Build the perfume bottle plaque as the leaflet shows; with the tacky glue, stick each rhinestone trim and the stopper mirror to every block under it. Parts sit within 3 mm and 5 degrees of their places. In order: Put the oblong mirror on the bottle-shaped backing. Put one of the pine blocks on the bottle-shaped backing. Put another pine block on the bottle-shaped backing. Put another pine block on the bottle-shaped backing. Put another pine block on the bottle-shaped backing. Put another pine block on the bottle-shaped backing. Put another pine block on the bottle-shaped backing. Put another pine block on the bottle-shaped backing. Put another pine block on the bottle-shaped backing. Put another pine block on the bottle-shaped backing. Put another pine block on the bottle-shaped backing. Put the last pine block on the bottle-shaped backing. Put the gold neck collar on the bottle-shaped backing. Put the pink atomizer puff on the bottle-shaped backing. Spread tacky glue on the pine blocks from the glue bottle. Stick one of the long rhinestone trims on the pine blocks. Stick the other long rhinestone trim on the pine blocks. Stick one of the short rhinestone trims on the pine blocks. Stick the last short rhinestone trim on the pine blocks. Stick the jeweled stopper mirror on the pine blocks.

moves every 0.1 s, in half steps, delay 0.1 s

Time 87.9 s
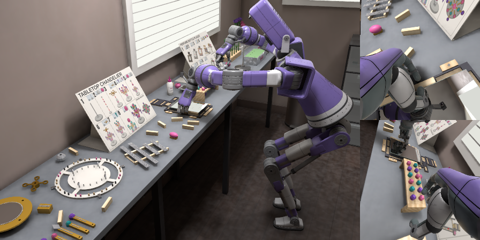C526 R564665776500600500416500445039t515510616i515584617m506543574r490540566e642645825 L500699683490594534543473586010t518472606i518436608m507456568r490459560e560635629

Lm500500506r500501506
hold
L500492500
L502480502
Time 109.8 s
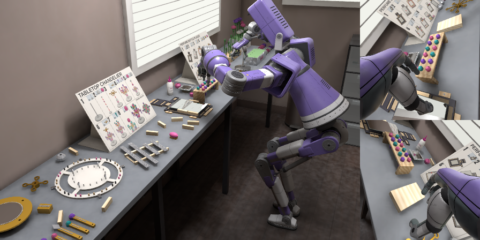C526 R595665808500600500402500482039t515510616i515584617m506543574r490540566e686645822 L530665714500600500517500402046t515495624i515411625m507457574r490460566e550634620

B519528432
B518527436
B517524442
B513519454
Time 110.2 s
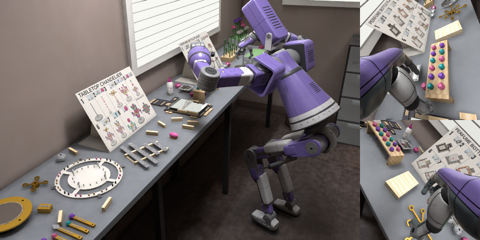C526 R603665813500600500400500500039t515510616i515584617m506543574r490540566e697645810 L523665732500600500500500400046t515495624i515411625m507457574r490460566e524634638

B509513466
B504506484
hold
hold
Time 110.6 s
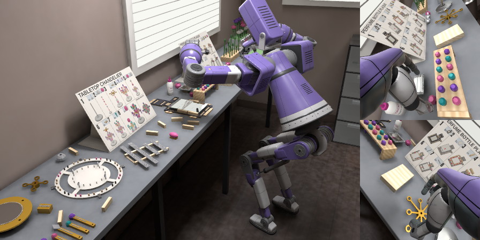C526 R608665815500600500400500508039t515510616i515584617m506543574r490540566e700645806 L521665741500600500491500400046t515495624i515411625m507457574r490460566e517634645

hold
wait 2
Lt500501500i500499500
Lt500505500i500494500
Lt500511500i500488500
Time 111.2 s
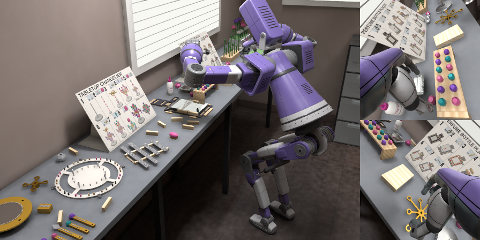C526 R608665815500600500400500508039t515510616i515584617m506543574r490540566e700645806 L521665741500600500492500400047t515496624i515411625m507457574r490460566e517634645

Lt500514499i500486499
Lt500512498i500490498
hold
hold
